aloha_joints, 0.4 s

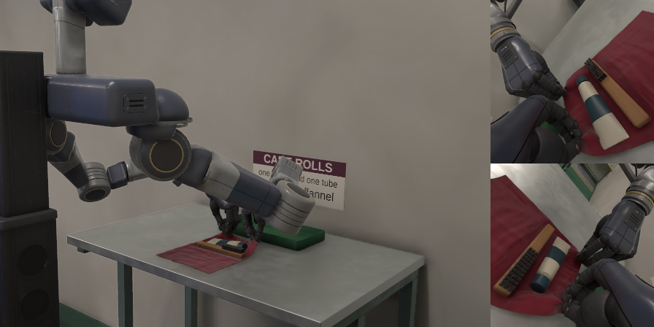R joints 29 66 -75 65 90 -65 -65, 581 -68 38, 17 0 -99, 4 100 1, 0, tips 17 43 124, 23 55 125, 7 48 125, -10 43 56, -22 42 51. L joints 22 57 -58 64 75 -72 -65, 581 48 37, 18 0 -98, -3 100 -1, 0, tips 16 -44 122, 23 -56 125, 6 -54 123, -11 -43 56, -22 -42 51. Torso joints 533. Base. Camera -655 -1017 521, 77 62 -17, 63 -78 2
[0.380, 1.002, -1.018, 1.116, 1.305, -1.264, -1.132, 0.00, 0.016, -0.044, 0.122, 0.023, -0.056, 0.125, 0.006, -0.054, 0.123, -0.011, -0.043, 0.056, -0.022, -0.042, 0.051, 0.501, 1.148, -1.310, 1.127, 1.569, -1.126, -1.129, 0.00, 0.017, 0.043, 0.124, 0.023, 0.055, 0.125, 0.007, 0.048, 0.125, -0.010, 0.043, 0.056, -0.022, 0.042, 0.051, 0.533, 0.000, 0.000, 0.000]

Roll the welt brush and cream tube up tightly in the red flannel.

[0.494, 0.912, -1.064, 1.364, 1.182, -1.208, -1.081, 0.00, 0.017, -0.050, 0.120, 0.022, -0.051, 0.123, 0.006, -0.052, 0.122, -0.010, -0.043, 0.056, -0.022, -0.042, 0.052, 0.630, 1.103, -1.366, 1.382, 1.417, -1.025, -1.042, 0.00, 0.016, 0.056, 0.119, 0.023, 0.049, 0.123, 0.006, 0.042, 0.122, -0.010, 0.043, 0.056, -0.021, 0.042, 0.051, 0.533, 0.000, 0.000, 0.000]
